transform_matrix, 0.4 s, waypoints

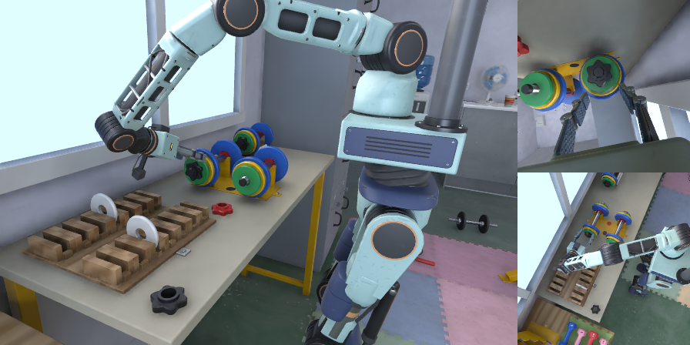R 532 49 116, -4 -91 -40, 100 -3 -4, 68. Base. Camera 25 828 377, 33 -89 -31, -93 -36 5
matrix: -0.021 0.999 -0.042 0.532 0.402 -0.031 -0.915 0.049 -0.915 -0.036 -0.401 0.116; gripper: 0.068
base: 0.000 0.000 0.000

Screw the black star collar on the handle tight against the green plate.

matrix: 0.096 0.995 0.002 0.531 0.395 -0.037 -0.918 0.049 -0.914 0.089 -0.397 0.069
